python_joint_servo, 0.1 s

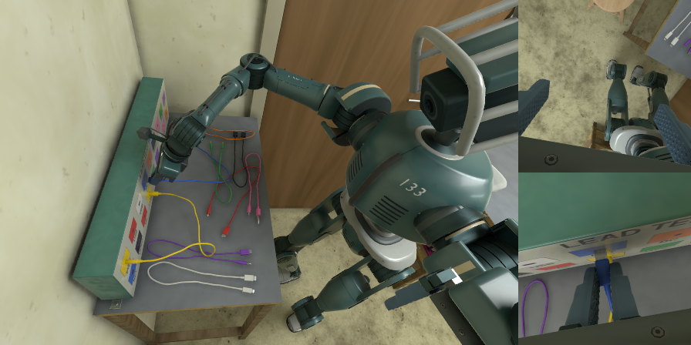R joints 93 48 -98 92 65 -69 64, 600 -274 134, 48 -12 -87, -23 -97 0, 13. L joints 157 52 -117 98 -47 113 -135, 340 279 445, 0 0 -100, 0 -100 0, 110. Torso joints 413. Base. Camera 560 215 740, -33 -56 -76, -93 34 15
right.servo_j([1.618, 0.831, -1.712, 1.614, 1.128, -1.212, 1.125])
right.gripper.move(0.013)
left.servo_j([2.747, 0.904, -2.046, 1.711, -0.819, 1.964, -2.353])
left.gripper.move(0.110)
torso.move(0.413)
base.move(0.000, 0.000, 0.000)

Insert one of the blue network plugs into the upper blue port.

right.servo_j([1.613, 0.814, -1.707, 1.570, 1.136, -1.202, 1.100])
right.gripper.move(0.000)
left.servo_j([2.745, 0.903, -2.047, 1.709, -0.819, 1.964, -2.354])
